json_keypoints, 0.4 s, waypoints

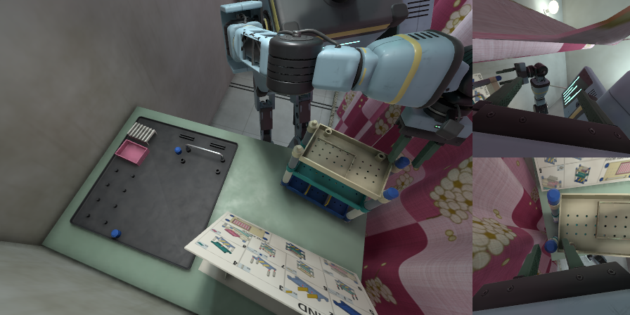R 530 38 262, 32 -17 -93, -50 -87 -1, 43. L 252 223 224, 55 -24 80, -81 9 58, 110. Base. Camera 682 -383 741, -45 6 -89, 20 98 -3
{"right": {"points": [492.0, 58.7, 374.1, 545.5, 65.3, 262.5, 514.3, 11.1, 261.8]}, "left": {"points": [186.7, 251.4, 127.5, 199.7, 228.6, 261.5, 305.1, 217.3, 186.2]}, "base": [0.0, 0.0, 0.000]}

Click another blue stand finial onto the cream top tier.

{"right": {"points": [491.6, 54.6, 392.1, 544.2, 60.5, 279.9, 512.0, 6.3, 279.6]}, "left": {"points": [186.7, 251.4, 127.3, 199.7, 228.6, 261.3, 305.1, 217.3, 186.0]}}
